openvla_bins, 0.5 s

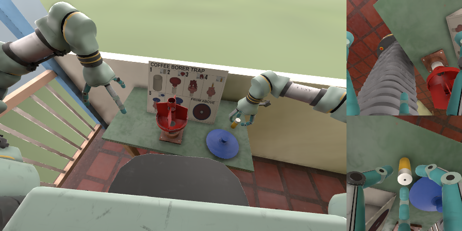R 350 22 641, 0 61 79, -42 72 -55, 44, tips 0 -30 147, 26 15 147, -26 15 147. L -246 -64 475, -1 64 76, 25 -74 63, 142, tips 0 90 142, 78 -45 142, -78 -45 142. Base. Camera 1398, 0 -61 -79

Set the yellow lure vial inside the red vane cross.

128 128 128 128 128 128 34 128 137 128 120 123 128 137 123 128 128 128 128 128 128 128 255 128 128 128 128 128 128 128 128 128 128 128 128
